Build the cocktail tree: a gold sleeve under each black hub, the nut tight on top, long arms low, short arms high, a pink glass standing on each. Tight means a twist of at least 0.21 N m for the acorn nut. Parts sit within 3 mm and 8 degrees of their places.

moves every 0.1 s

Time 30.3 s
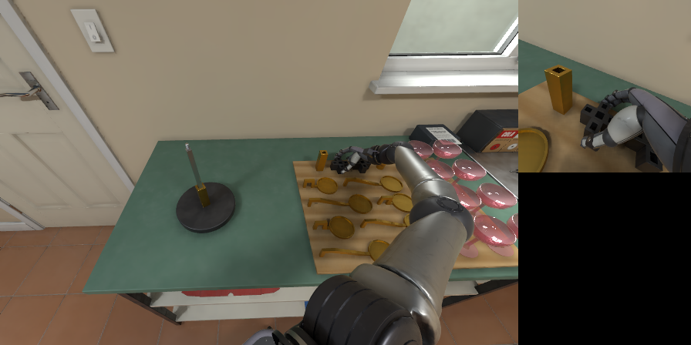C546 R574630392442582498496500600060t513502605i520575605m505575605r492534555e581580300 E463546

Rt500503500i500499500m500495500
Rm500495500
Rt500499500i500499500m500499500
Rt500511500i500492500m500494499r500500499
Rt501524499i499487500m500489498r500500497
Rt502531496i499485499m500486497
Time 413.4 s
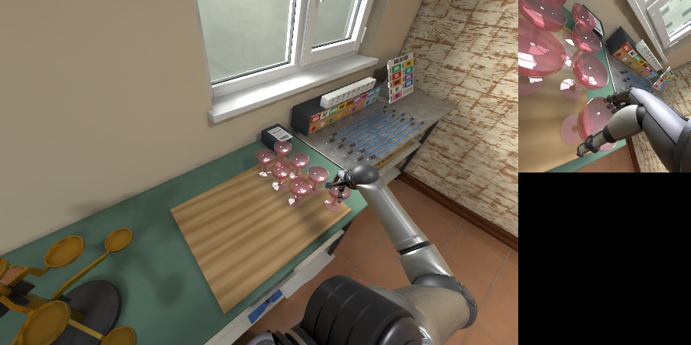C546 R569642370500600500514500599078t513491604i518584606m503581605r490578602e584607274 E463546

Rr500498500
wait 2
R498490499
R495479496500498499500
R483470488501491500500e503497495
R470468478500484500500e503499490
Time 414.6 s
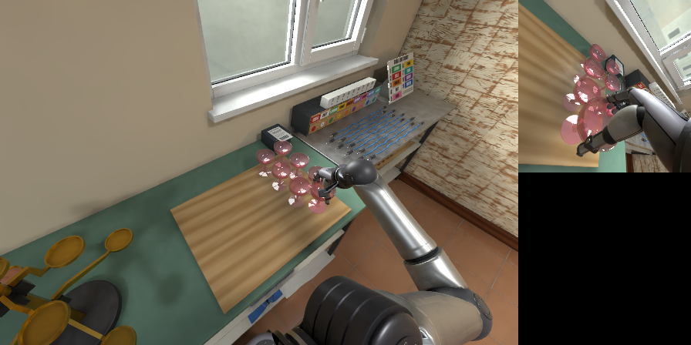C546 R545625356500600501473499596078t513492604i518584606m503581605r490577602e586605271 E463546

R430483474499473501500e500490521
R428484477499474501500t499515503i499494501m500493500r500499500e499486529
R427486478499475501500e498480536
R426486481500476501500e495472544
R425487482500476501500e492461550
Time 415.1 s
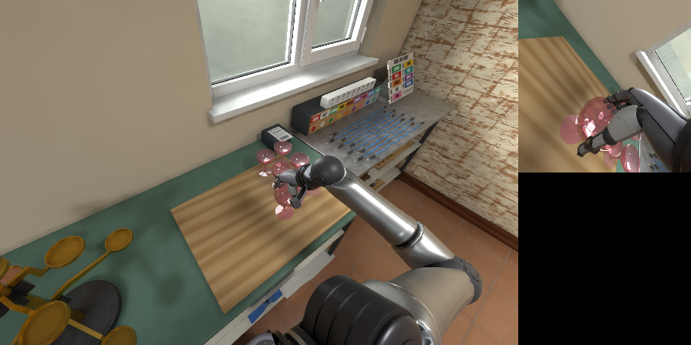C546 R514619345500600500438500579077t512492604i517583606m503580605r489577602e585598284 E463546

R424488483500477501500e486446556
R424489484499478501500
R425490486499480500500
R426490487500480500500e449401550
R425491487500481501500e436415541
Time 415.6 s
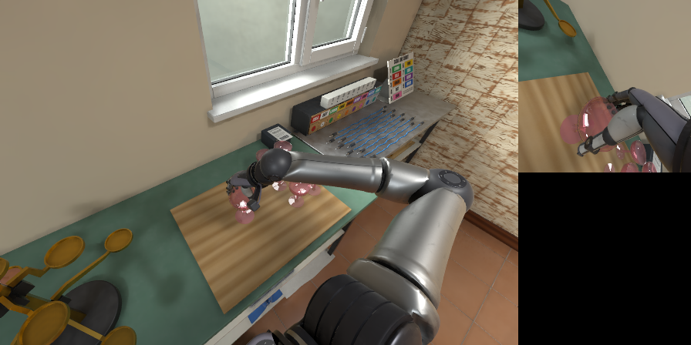C546 R482614339500600500416500554077t512492604i517583606m503580605r489577602e573563308 E463546

R422492485499481501500e428437533
R421492486499481502500
R421492486500481502500
R421491485500482502500t500512503m500492500r501498501
R421491484500482501500e428495513
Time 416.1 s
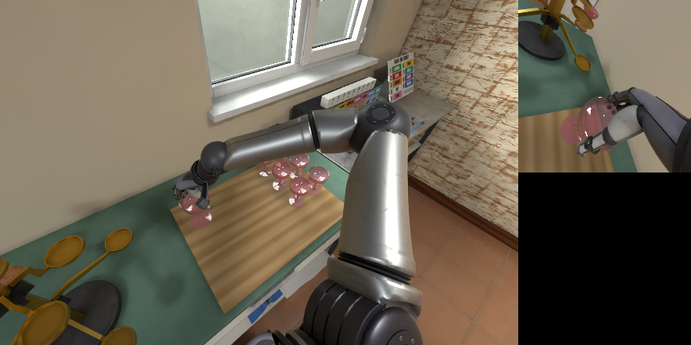C546 R448610333500600499404500528077t512492604i517583606m503580605r489577602e541542320 E463546

R422492484500482501500e430506510
R422493484500482501500e431514506
R423494483500483502500t499513503i500495501m501493500r500499500e431519501
R423494481500483502500
R425495480500484501500
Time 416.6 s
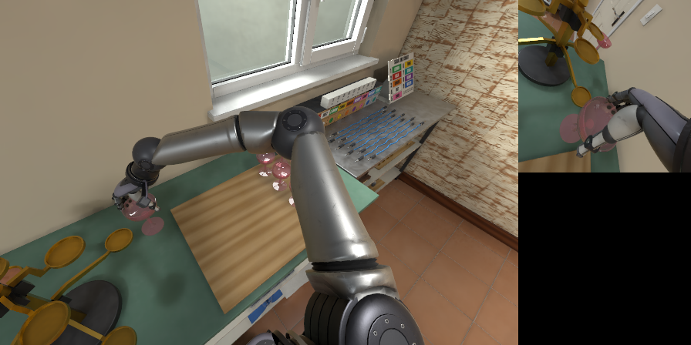C546 R415608326500600498400500501078t513491604i517583606m503580605r490577603e510548322 E463546

R429496480500485501500
R443498483500488501500
R460500486500491501500
R478500492500495501500
hold
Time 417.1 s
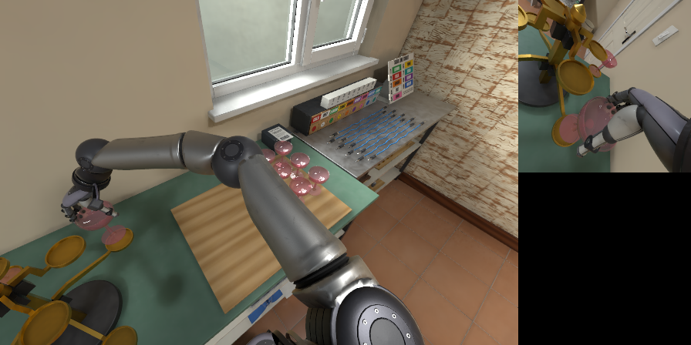C546 R393608319501600497401500484078t513491604i517583606m504580605r490577603e488556314 E463546

R497499499
hold
hold
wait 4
R501499498
R502498498
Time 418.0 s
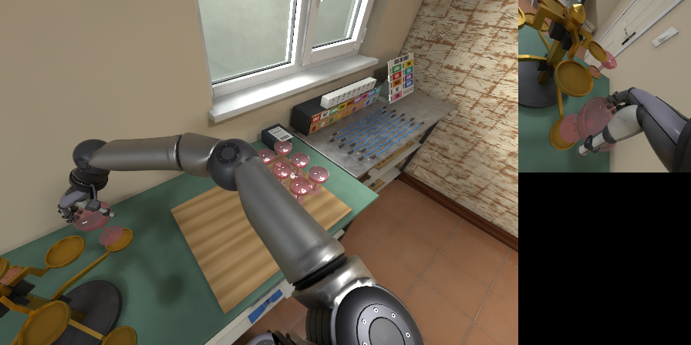C546 R392608319500600497401500484078t513491604i517583606m504580605r490577603e487557314 E463546

hold
hold
hold
R502506498502499501500
R504512498503499502500
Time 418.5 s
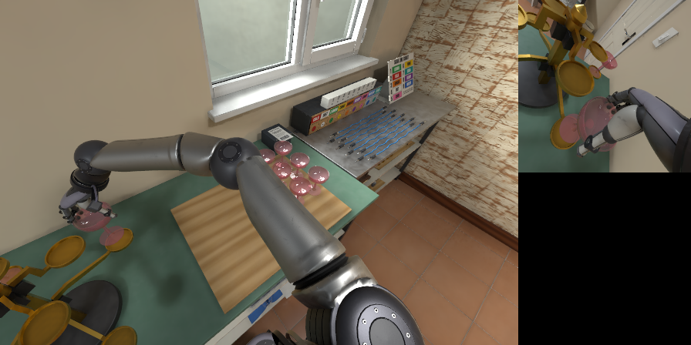C546 R392609319499600499401499483078t513491604i517583606m504581605r490577603e488556314 E463546

R505518499
R504519499502500501500e504510505
R502517499e502510503
R501513498
R500507499
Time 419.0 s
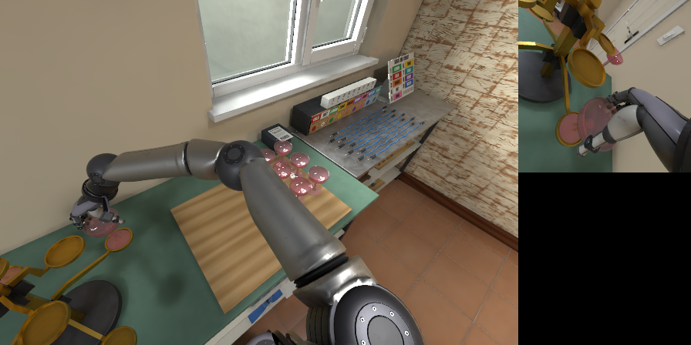C546 R393616319498600501401498483078t513491604i517583606m504581605r490577603e489559316 E463546

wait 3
Rt499506502i501498501m500496500r500499500
Rt500499500i500499500m500499500r500499500
Rt500499500i500501500m500502500r500502500
Rt500498499i499502499m500503500r500504500
Rt500496498i500504499m500505500r500505500
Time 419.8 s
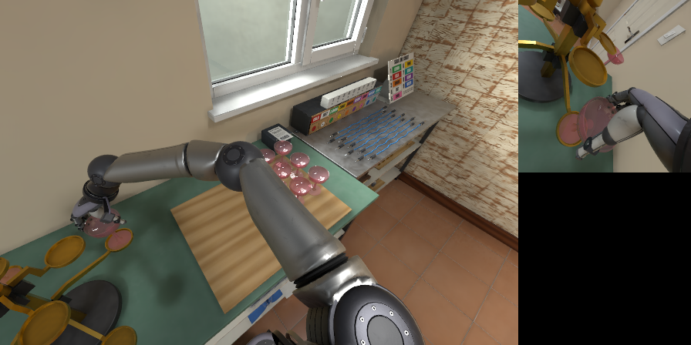C546 R393617319498600501401498483080t513488603i517585605m504582606r490579603e489560316 E463546

Rt500494496i500508496m500512497r500510499
Rt500491495i500510495m500513496r500515496
Rt500496498i500508496r500514496
Rt502499500i501507496
hold
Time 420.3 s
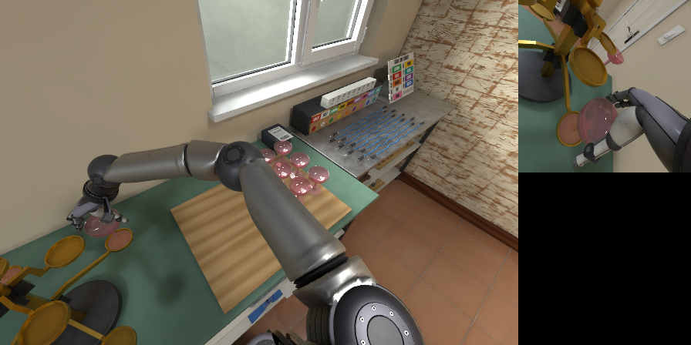C546 R393617319498600501401498483080t513481599i517593602m504596602r490596599e489560316 E463546

Rt502500500
Rt500500499
Rt498500500
hold
hold
R501489498
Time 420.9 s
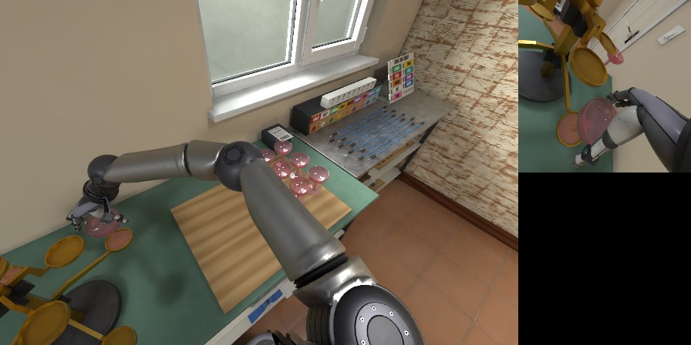C546 R393617319498600501401498483080t513482600i518594602m504596602r490597599e489560316 E463546

R502480499
R508475503500501500500
R518477508i500504498
R535483518500502500500
R550488526500502500500i500503498
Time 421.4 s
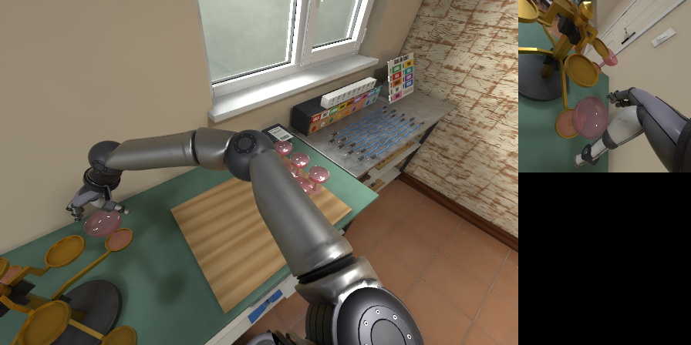C546 R399608322498600501401498484080t513482600i518596601m504596602r490597599e496554318 E463546

R561494531500503500500e558493520
R566500532500503499500e561501518
R567505532500504499500
R567509531499504499500i500503498
R567512529499504499500
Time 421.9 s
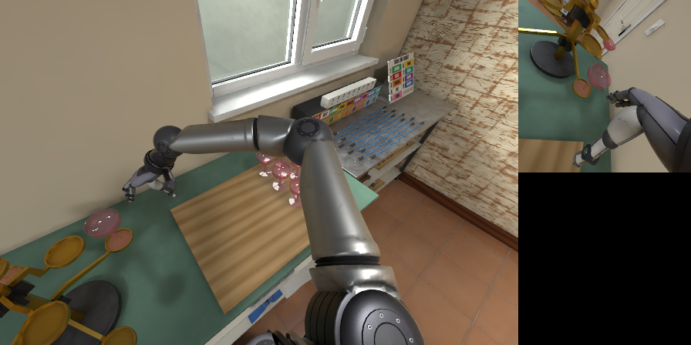C546 R427609337498600501401498490080t513482600i518595602m504596602r490597599e522554325 E463546

R567513528499504499500
R567515527500504499500
R567516527500505499500e555517492
R567517526500505499500
R567518525500505499500
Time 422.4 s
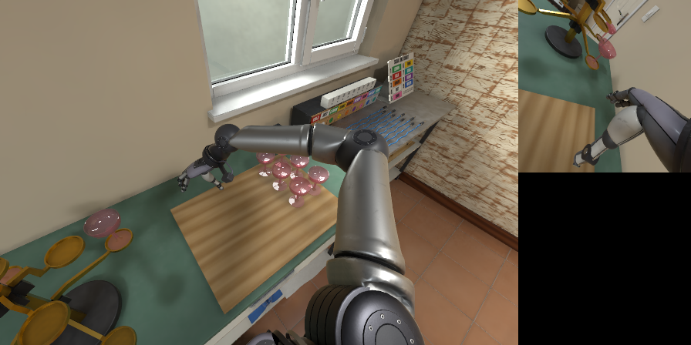C546 R457615349499600501400499497080t513482600i518595602m504596602r490597599e548559323 E463546

R568518524500505499500
R568518523500505499500
R568517522500505499500
R569517522500505499500
R570516521500505499500
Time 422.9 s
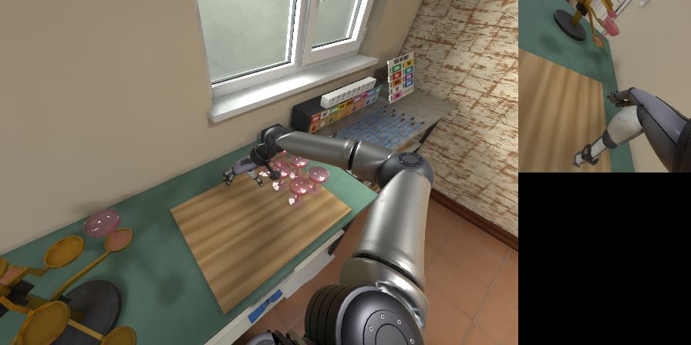C546 R487624360499600501400499504080t513482600i518595602m504596602r490597599e566566315 E463546

R570515520500505500500
R570513519500505500500
R570511518499505499500i500503498
R569508516500504499500i500503498
R565505514500504499500i500503498
